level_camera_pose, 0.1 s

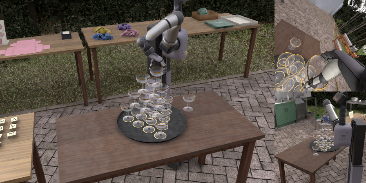R 112 689 1541, 0 100 0, 95 0 -32, 80, tips 13 -10 103, 18 81 105, 3 84 105, -10 82 102. Base. Camera 1055, -1 48 88, 100 3 0
R528672635500600500595500468080t500500500i500500500m500500500r500500500 B500500500

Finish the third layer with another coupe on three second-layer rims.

R528675636499600499595501468066t500530503i499485501m500494500r501493501
